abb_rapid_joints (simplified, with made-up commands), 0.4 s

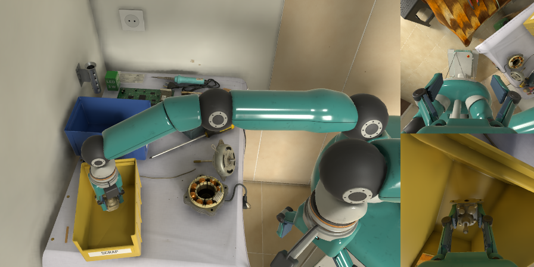R joints 34 65 38 -21 63 73, 564 -557 53, 1 -6 -100, -99 17 -2, 35. L joints -42 35 76 -15 82 45, 436 -54 385, 0 0 -100, 0 -100 0, 96. Torso joints 524. Camera 729 33 973, -42 -51 -75, -77 64 -1
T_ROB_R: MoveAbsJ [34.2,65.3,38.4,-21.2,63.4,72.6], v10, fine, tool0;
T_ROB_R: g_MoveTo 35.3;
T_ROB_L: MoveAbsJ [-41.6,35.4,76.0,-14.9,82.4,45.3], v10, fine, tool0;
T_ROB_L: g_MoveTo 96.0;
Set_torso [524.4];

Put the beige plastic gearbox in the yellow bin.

T_ROB_R: MoveAbsJ [34.8,68.4,36.2,-21.4,62.1,73.2], v60, fine, tool0;
T_ROB_R: g_MoveTo 58.4;
T_ROB_L: MoveAbsJ [-41.6,35.5,75.9,-14.9,82.5,45.3], v10, fine, tool0;
